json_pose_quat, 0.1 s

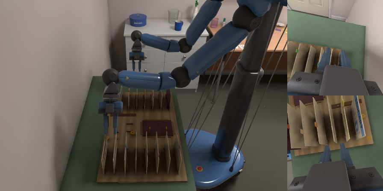R 547 -112 184, 1 53 -85, 100 0 1, 26. L 649 494 275, 1 64 -76, 100 -1 1, 26. Base. Camera 525 1143 973, -1 -79 -62, -100 2 0
{"right": {"position": [0.547, -0.112, 0.184], "rotation": [0.193, -0.679, -0.680, -0.199], "gripper": 0.026}, "left": {"position": [0.649, 0.494, 0.275], "rotation": [0.239, -0.665, -0.663, -0.246], "gripper": 0.026}, "base": [0.000, 0.000, 0.000]}

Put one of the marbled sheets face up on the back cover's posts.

{"right": {"position": [0.548, -0.112, 0.164]}, "left": {"position": [0.650, 0.494, 0.255]}}
